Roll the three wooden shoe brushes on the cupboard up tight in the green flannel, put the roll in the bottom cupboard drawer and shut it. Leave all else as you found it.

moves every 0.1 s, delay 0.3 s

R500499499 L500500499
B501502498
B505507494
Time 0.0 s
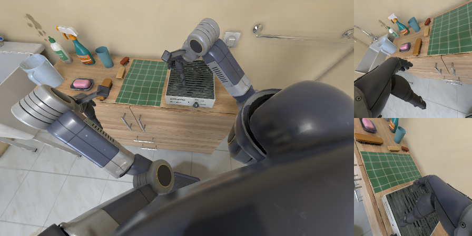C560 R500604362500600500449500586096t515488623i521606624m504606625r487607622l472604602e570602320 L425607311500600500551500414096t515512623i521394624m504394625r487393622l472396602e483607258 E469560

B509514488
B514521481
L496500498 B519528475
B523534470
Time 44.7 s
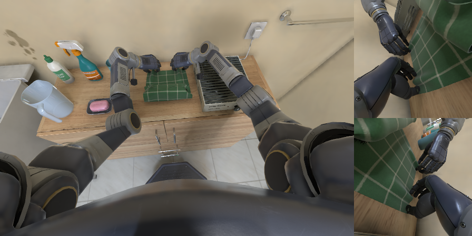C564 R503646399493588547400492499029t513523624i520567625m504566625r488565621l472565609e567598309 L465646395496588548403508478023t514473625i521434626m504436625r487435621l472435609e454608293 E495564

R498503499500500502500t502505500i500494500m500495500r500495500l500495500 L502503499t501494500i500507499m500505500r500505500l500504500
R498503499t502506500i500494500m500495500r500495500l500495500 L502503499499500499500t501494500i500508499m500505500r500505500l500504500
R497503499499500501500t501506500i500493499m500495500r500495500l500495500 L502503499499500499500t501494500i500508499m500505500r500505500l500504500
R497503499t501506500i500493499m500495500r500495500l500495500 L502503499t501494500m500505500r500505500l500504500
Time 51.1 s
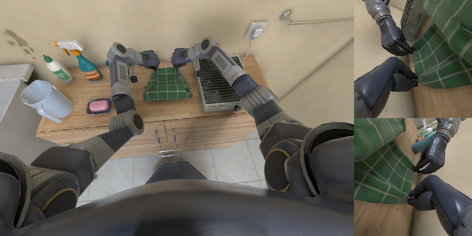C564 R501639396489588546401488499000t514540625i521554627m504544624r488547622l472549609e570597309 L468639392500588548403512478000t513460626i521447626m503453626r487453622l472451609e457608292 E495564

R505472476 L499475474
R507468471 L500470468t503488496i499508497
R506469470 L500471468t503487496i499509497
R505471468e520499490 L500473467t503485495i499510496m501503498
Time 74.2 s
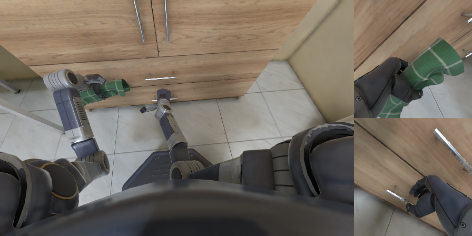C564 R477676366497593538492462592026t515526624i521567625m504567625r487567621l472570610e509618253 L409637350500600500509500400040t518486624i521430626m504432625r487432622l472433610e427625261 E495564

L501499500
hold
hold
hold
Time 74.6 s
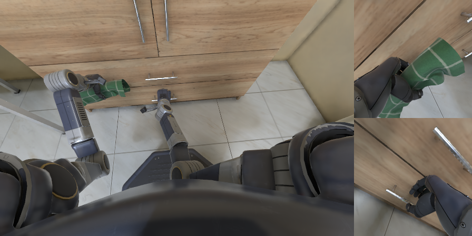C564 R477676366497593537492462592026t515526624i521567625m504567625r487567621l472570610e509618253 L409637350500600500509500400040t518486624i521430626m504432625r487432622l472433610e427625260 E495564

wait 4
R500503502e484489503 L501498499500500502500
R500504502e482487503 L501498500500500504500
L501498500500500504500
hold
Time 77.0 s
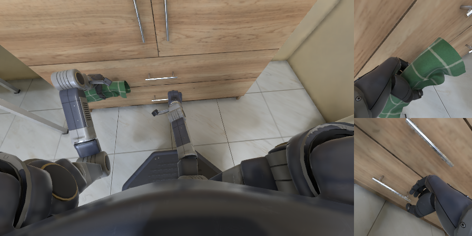C564 R494670359497592538492462592026t515526624i521567625m504567625r487567621l472570610e513620242 L409637350489599499509500400040t518486624i521430626m504432625r487432622l472433610e427625260 E495564

R526489489
R511496495
hold
hold
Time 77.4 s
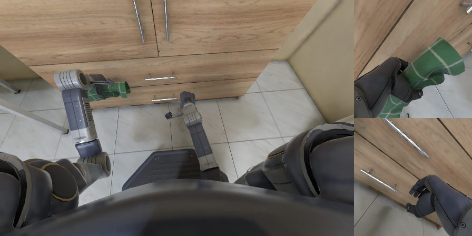C564 R509664353496593538492462592026t515526624i521567625m504567625r487567621l472570610e534627234 L409637350486599499509500400040t518486624i521430626m504432625r487432622l472433610e428626260 E495564

R501500499500500500500 L501498499
hold
hold
R499500499
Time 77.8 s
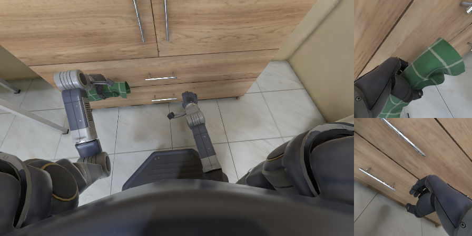C564 R511663351496593537492463592026t515526624i521567625m504567625r487567621l472570610e536627233 L409637350486599499509500400040t518486624i521430626m504432625r487432622l472433610e428626260 E495564

R496502498499499501500
R491506497498498501500e511503505
R485510495497496502500e519505508
R480513492495495502500e524506511
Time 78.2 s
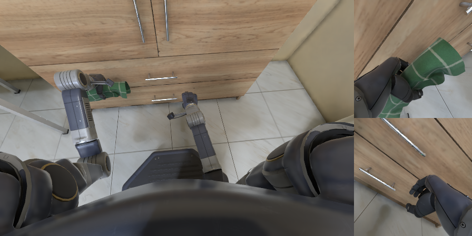C564 R511663351496593537492463592026t515526624i521567625m504567625r487567621l472570610e535627233 L409637350486599499509500400040t518486624i521430626m504432625r487432622l472433610e428626260 E495564

R477516489494495502500e529506517
R476519488493495502500e532506522
R476521487492495501500
R479522488493496499500e533501536
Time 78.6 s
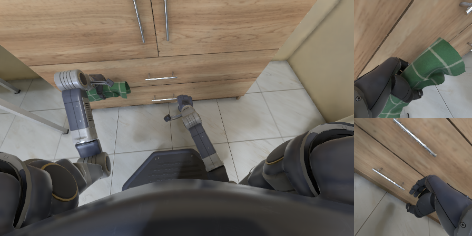C564 R503669348492595531487468594026t515526624i521567625m504567625r487567621l472570610e542629236 L409637350486599499509500400040t518486624i521430626m504432625r487432622l472433610e428626260 E495564

R482520491494497498500
R484517495495499498500e524494548
R487513501497501497500e518491551
R489507507501502496500e510487553
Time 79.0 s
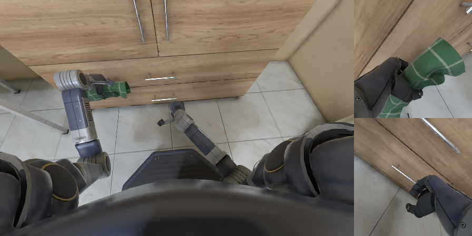C564 R493678342490597520480478596026t515526624i521567625m504567625r487567621l472570610e557631248 L409637350486599499509500400040t518486624i521430626m504432625r487432622l472433610e428626260 E495564

R490501512503503497500e503484552
R489495517505505498500e497482548
R488490519507505499500e491481544
R487485520508504501500e488481538
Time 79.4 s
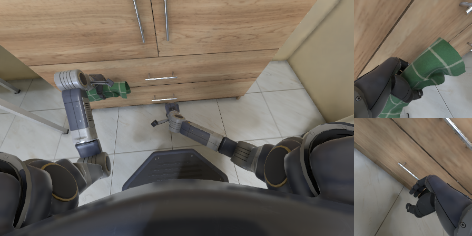C564 R488683344496598518481481596026t515526624i521567625m504567625r487567621l472570610e564627270 L409637350486599499509500400040t518486624i521430626m504432625r487432622l472433610e428626260 E495564

R487483519509504502500e487482531
R487484516508503502500e486484524
R489486512506502502500e488488517
R493490508504501501500e492492511
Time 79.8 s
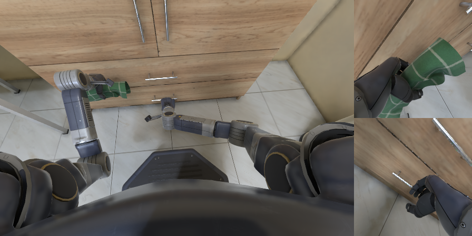C564 R482678353498596529488471595026t515526624i521567625m504567625r487567621l472570610e561619289 L409637350486599499509500400040t518486624i521430626m504432625r487432622l472433610e428626260 E495564

R497495504
hold
hold
hold
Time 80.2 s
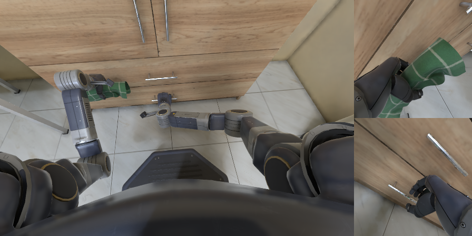C564 R478673358497593537491463592026t515526624i521567625m504567625r487567621l472570610e556613297 L409637350486599499509500400040t518486624i521430626m504432625r487432622l472433610e428626260 E495564

R494503509500501501500
R487507518
R486510520499500500500
R489513518
R494516515
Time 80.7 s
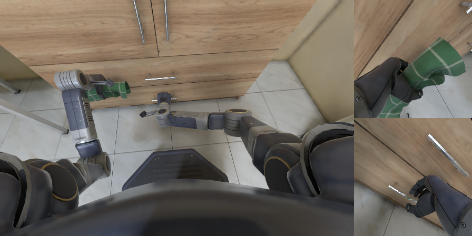C564 R477674360497593537492463593026t515526624i521567625m504567625r487567621l472570610e554613298 L409637350486599499509500400040t518486624i521430626m504432625r487432622l472433610e428626260 E495564

R498519511
R499518509
R499515507
R500508504
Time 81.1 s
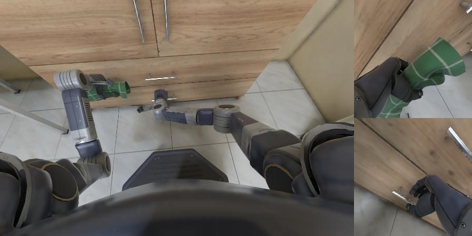C564 R472679367497593536492464593026t515526624i521567625m504567625r487567621l472570610e544610300 L409637350486599499509500400040t518486624i521430626m504432625r487432622l472433610e428626260 E495564

R501502501
R501500500
Rt500504500i500497500m500497500r500496500l500495500
Rt500505500i500496500m500496500r500495500l500494500
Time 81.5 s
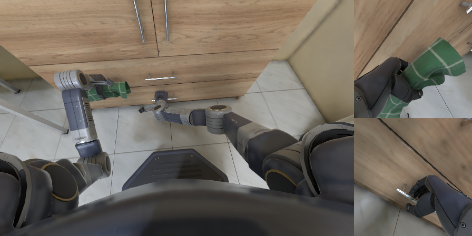C564 R472687371497593536492464593025t515526624i521567625m504566625r487567621l472570610e538610299 L409637350486599499509500400040t518486624i521430626m504432625r487432622l472433610e428626260 E495564

Ri500496500r500495500l500494500
Rt500504500i500496500m500496500r500495500l500494500
Rt500503500i500496500m500496500r500495500l500494500
Rt500503500i500496500m500496500r500495500l500494500
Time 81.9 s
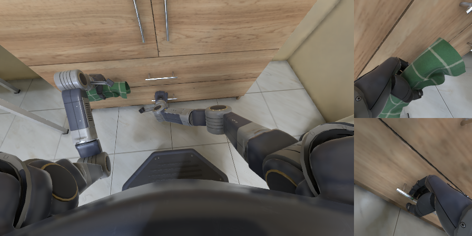C564 R472687371497593536492464593023t515528624i521566625m504565625r487566622l472567610e538610299 L409637350486599499509500400040t518486624i521430626m504432625r487432622l472433610e428626260 E495564

Rt500504500i500495500m500496500r501500500l501494500
Rt500504500i500495500m500501500l501494500
Rt500504500i500499500m500501500r500501499
Rt500504500i500501500
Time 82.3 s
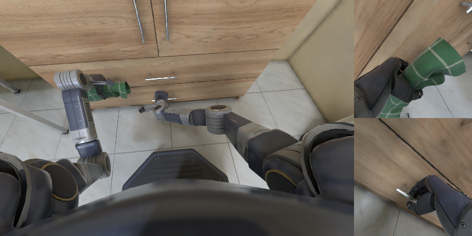C564 R472687371497593536492464593012t515533624i521560625m504560625r487560622l472559610e538610299 L409637350486599499509500400040t518486624i521430626m504432625r487432622l472433610e428626260 E495564

Rt500501500i500497499m500499500r500499500l500501499
Rt501514494i499488496m500495498r500498499
Rt503528486i499480492m501491496r501496499l500500499
Rt505537479i499476489m501488495r501494498l500498499
R500499498t505535480
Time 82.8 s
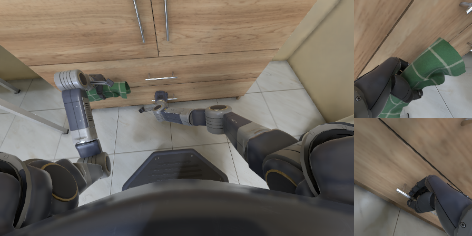C564 R472687371497593536492464593008t515537625i521560626m504561625r487561622l472555610e538610299 L409637350486599499509500400040t518486624i521430626m504432625r487432622l472433610e428626260 E495564

R501498492
R502498483l501497499e511504499
R503498466t505534480l500497499e519509494
R504498450e524515487
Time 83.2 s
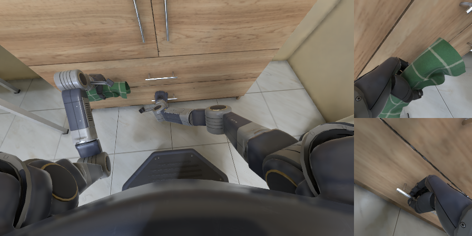C564 R472688371497593536491464593003t515540623i519557625m504558625r488560621l472556609e538610299 L409637350486599499509500400040t518486624i521430626m504432625r487432622l472433610e428626260 E495564

R504499442e524517482
R504499443e520516481
R504499444e517515480
R504499444e515514479
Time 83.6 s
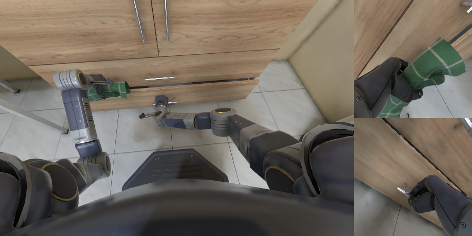C565 R473687360498593536490463593003t516542622i519560626m504560626r488562622l472558609e544613297 L409637350486599499509500400040t518486624i521430626m504432625r487432622l472433610e428626259 E495564

R504499443499501502500e512513478
R504499445e510512478
R503499453e507510481
R501499465
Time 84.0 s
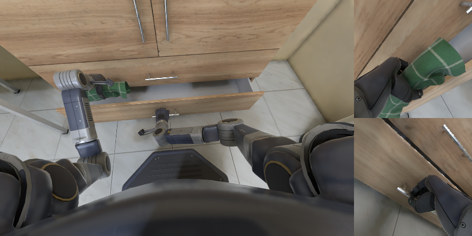C564 R475687341498593537491463592003t515542622i519560626m504560626r488562622l472558609e552619289 L409637350486599499509500400040t518486624i521430626m504432625r487432622l472433610e428626260 E495564

R500499480
hold
hold
Rr500494498l502497499 L500519503499500500500
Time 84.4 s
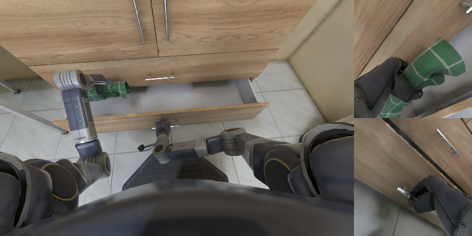C564 R477688321498593537491463593002t515542623i519559626m504560626r488562622l472557609e554623282 L409637350486599499509500400040t518486624i521430626m504432625r487432622l472433610e428626260 E495564

L500539507498500500500
R499498494 L501547507497500500500
L501545507498500500500
L500545506498500500500
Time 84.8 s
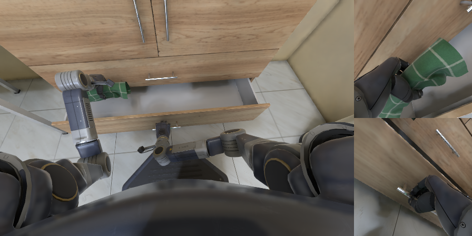C564 R477688320498593537491463593002t515542622i519559626m504560626r488562622l472557609e554623282 L409641351486599498509500400040t518486624i521430626m504432625r487432622l472433610e428626259 E495564

L500546505498500500500
L501547504498500500500
L500547503498500500500
L500547503498500500500
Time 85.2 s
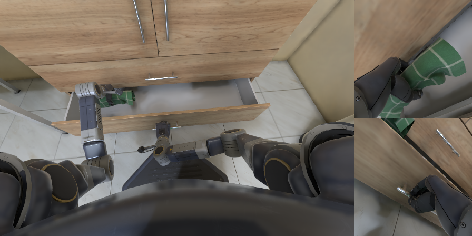C564 R477688320498593536491463593002t515542622i519559626m504560626r487562622l472558609e555623282 L409662354487599494509495401040t518486624i521430626m504432625r487432622l472433610e431627257 E495564

L500545503498500500500
L500537502
L500528501
L500520500
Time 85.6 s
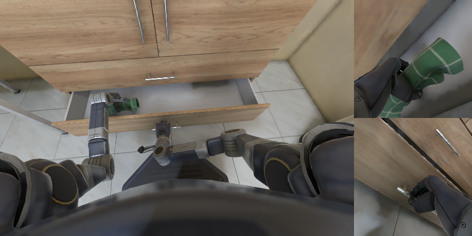C564 R477688320498593536491463593002t515542622i519559626m504560626r487562622l472558609e555623282 L409684355487599490509491401040t518486624i521430626m504432625r487432622l472433610e431627259 E495564

L500513500
L501506500
hold
L500499499
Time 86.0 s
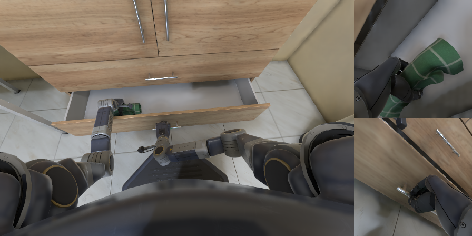C564 R477688320498593536491463593002t515542622i519559626m504560626r487562622l472558609e555623282 L409698356487599489509490401040t518486624i521430626m504432625r487432622l472433610e431626262 E495564

hold
hold
hold
Lt498482498i500507499m501502500r500501499l500499500
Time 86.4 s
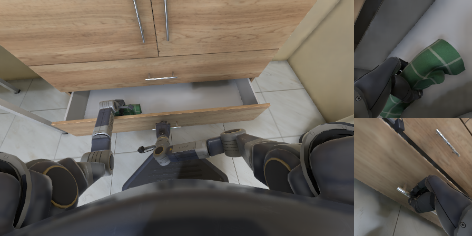C564 R477688320498593536491463593002t515542622i519559626m504560626r487562622l472558609e555623282 L409700356487599489509490401040t518486624i521430626m504432625r487432622l472433610e430625262 E495564

Lt497497501i500493501m500488501r500488501l499486501
Lt497514501i500476501m500476501r500473500l498476499
L500500500t498521500i500473500m500471500r501476500l499474497
Lt499522498i500476498r501482499l500480494
L501500499499500500500i501484497m500489499r500490499l502488495
Lt500504499i501491497
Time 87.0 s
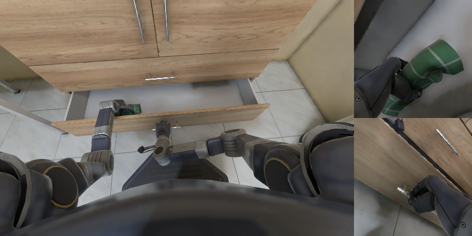C564 R477688320498593536491463593002t515542622i519559626m504560626r487562622l472558609e555623282 L409700356487599489509490401050t516486625i521422627m504421626r487420623l471421611e430625262 E495564

Li500498499l501498499
L500492500t500499501i500503501
L500480499i500504501
L500471498e498502491
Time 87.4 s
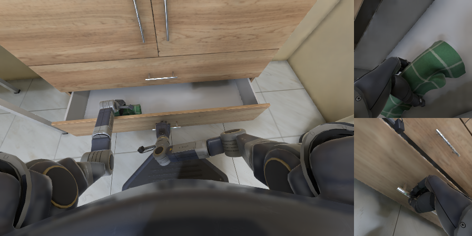C564 R477688320498593536491463593002t515542622i519559626m504560626r487562622l472558609e555623282 L409700356487599488509489401095t515508624i521396625m504400626r488400622l472400605e430625263 E495564

L500469497
L500463496503500500500
L501451493507500501500
L501442492507500501500
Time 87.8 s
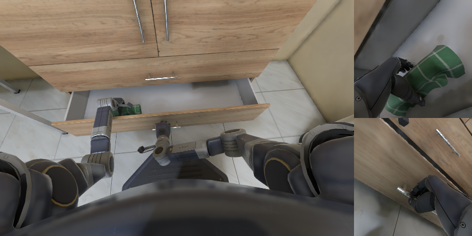C564 R477688320498593536491463593002t515542622i519559626m504560626r487562622l472558609e555623282 L409693355487599489509490401092t515507625i521399625m504400626r487399622l472400605e430626260 E495564

L500439493505500501500
Rt506533480l502498499 L500439493
L501441489
L502444481
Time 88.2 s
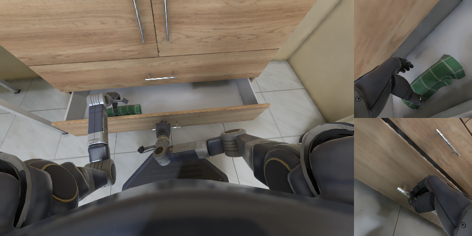C564 R477688320498593537491463593002t515542622i519559626m504560626r487562622l472558609e555623282 L409673353486599497509498400092t515507625i521399625m504400626r487399622l472400605e433628254 E495564

L503447471
Rr501493498l501499500 L503460474
L501481487
hold
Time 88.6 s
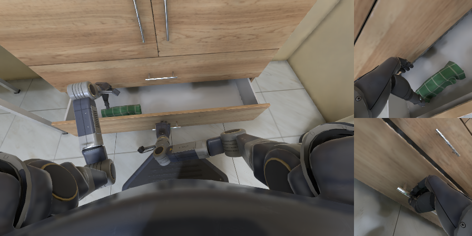C564 R477688320498593536491464593002t515542622i518559626m504560626r487562622l472558609e555623282 L409647348486599499509500400092t515507625i521399625m504400626r487399622l472400605e432628254 E495564

hold
L500499500500500500500
R498498499
R497498508
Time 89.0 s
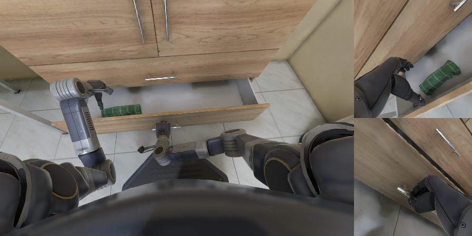C564 R477688320497593536491464593002t515542622i518559626m504560626r488562622l472558609e555623282 L410637341486599499509500400092t515507625i521399625m504400626r487399622l472400605e432628253 E495564

R496497523
R496495540t507534479i501482492m500495497l501498499
R496491554t506534481i501485493m500498499r500497499l500498500e493488522
R497490562t506535480e490485526 L501500500
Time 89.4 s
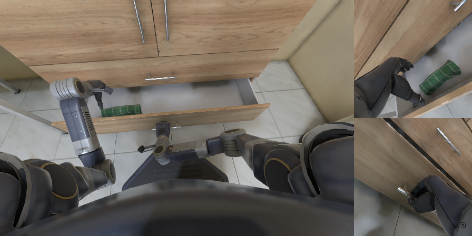C564 R477688320497593536491464593000t515542622i518557625m505557625r488561622l473558609e554623282 L410637341486599499509500400092t515507625i521399625m504400626r487399622l472400605e432628254 E495564

R496490560t506536480i500485493m500499500e489484524
R497490557m500498499l500498500e487485521
R497490557r500499500e485484520
R497490558i500484492e482483519
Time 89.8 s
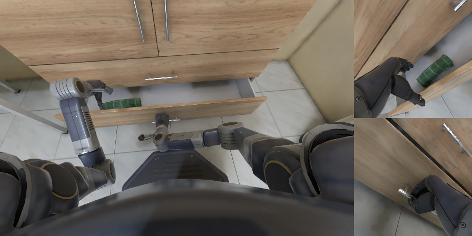C564 R475689337497594535491465593000t515541623i520549623m505549621r488554620l473557609e551620289 L410637341486599499509500400092t515507625i521399625m504400626r487399622l472400605e432628254 E495564

R498490553t506537479l500498499e482484517
R499490542r500499500
R499490532
R500490527m500498499
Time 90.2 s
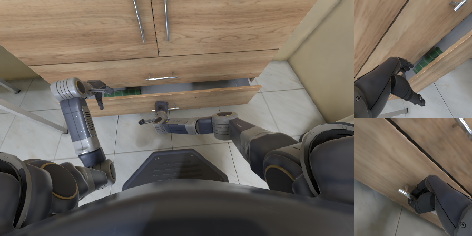C564 R473690355497594535491465593000t515540623i519548623m505548621r488553620l473556609e544614296 L410637341486599499509500400092t515507625i521399625m504400626r487399622l472400605e432628253 E495564

R501489526r500499500
R501489525
R501490521
R501490515r500499500
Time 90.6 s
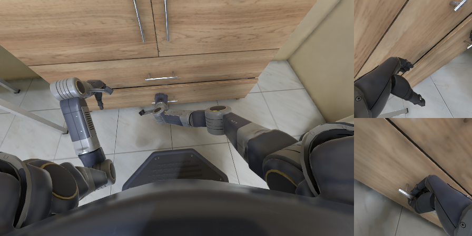C564 R471690369496594535491465593000t515540623i521548623m505548621r488552620l473556609e537610299 L410637341486599499509500400092t515507625i521399625m504400626r487399622l472400605e432628253 E495564

hold
hold
Rr500499500
R503489511t504528487i499490495
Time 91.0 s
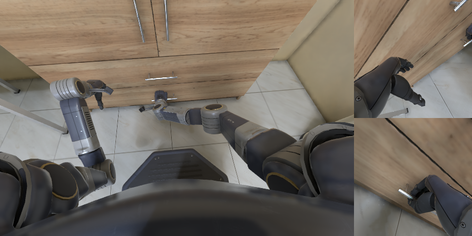C564 R471690373496594535491465593000t515540623i521547623m505547620r488551620l473555609e534609299 L410637341486599499509500400092t515507625i521399625m504400626r487399622l472400605e432628253 E495564

R503490508t501509497i500497499l500499500
R503490505t500499500i500501500m500501500r500502500l500501500
R503492501t500499499i500502500m500503500r500503500l500503500
R502494498t499499499i500504500m500504500r500505500l500504500
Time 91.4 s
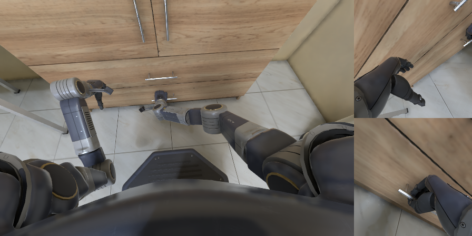C564 R471690373496593535491465593000t515539623i521547623m505547620r488550620l472555609e534609299 L410637341486599499509500400092t515507625i521399625m504400626r487399622l472400605e432628253 E495564

R501495496t499498499i500506500m500505500r500505500l500506500
R501496495t500491500i500516501m500512502r500512501l499511500
R501496494t500490500i500518501m500515502r500512501l500509500
R501495493t500493501i500515501m499516502r500512501l500507500
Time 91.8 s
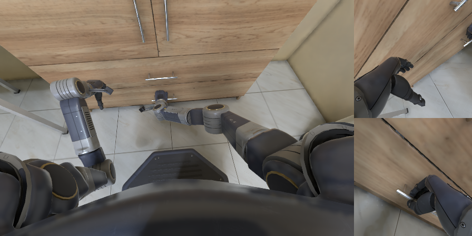C564 R472688373496593536492464593000t515535624i521549623m505549621r488553620l473557609e536609300 L410637341486599499509500400092t515507625i521399625m504400626r487399622l472400605e432628253 E495564

R501488492t500498501i500505501m499513502r499505501
R501480491i500499501m500502502r499501501
R502477491m500497500e518499504
R506477490t500501500i500498500m500495500r500499500e520499503
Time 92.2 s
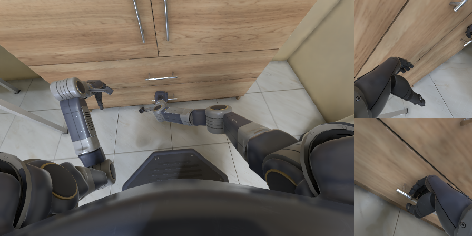C564 R472687371496593536492464593026t515526624i521568625m504566624r488567621l473568609e539610300 L410637341486599499509500400092t515507625i521399625m504400626r487399622l472400605e432628254 E495564

R516475486e531504498
R527475481e541507491
R535475478e547508485
R540475477e548507481
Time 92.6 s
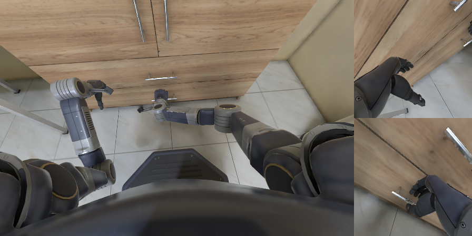C564 R473677367496593536492464593026t515526625i521567626m504568625r487568622l473569609e547610301 L410637341486599499509500400092t515507625i521399625m504400626r487399622l472400605e432628254 E495564

R541476476e547504479
R541476476e544499478
R541476477e543494479
R538479479e538491483
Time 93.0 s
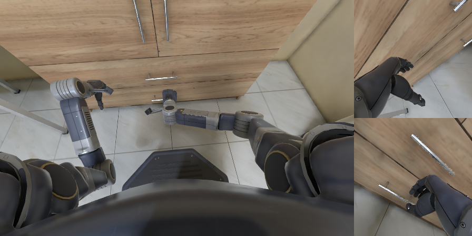C564 R488666357496593536492464593025t515527624i521567625m504567625r487567622l473569609e567613295 L410637341486599499509500400092t515507625i521399625m504400626r487399622l472400605e432628254 E495564

R522488487
R507496496
R501500500
hold
